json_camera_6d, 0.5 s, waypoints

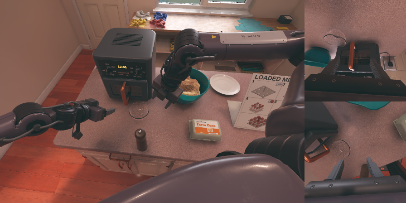R 37 -2 594, -19 47 86, 79 60 -15, 60. L -218 25 619, 28 -11 95, -92 -31 23, 80. Base. Head -23 53. Camera 689, 0 -60 -80
{"right": {"position": [0.037, -0.002, 0.594], "rotation": [0.587, -0.645, 0.489, 0.786, 0.599, -0.153], "gripper": 0.060}, "left": {"position": [-0.218, 0.025, 0.619], "rotation": [-0.275, 0.943, 0.189, -0.920, -0.315, 0.234], "gripper": 0.080}, "base": [0.000, 0.000, 0.000], "head": [-0.410, 0.920]}

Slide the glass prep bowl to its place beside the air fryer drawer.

{"right": {"position": [0.037, -0.002, 0.593], "rotation": [0.587, -0.645, 0.489, 0.786, 0.600, -0.153], "gripper": 0.060}, "left": {"position": [-0.219, 0.026, 0.617], "rotation": [-0.275, 0.943, 0.188, -0.919, -0.315, 0.235], "gripper": 0.080}, "base": [0.000, 0.000, 0.000], "head": [-0.409, 0.920]}
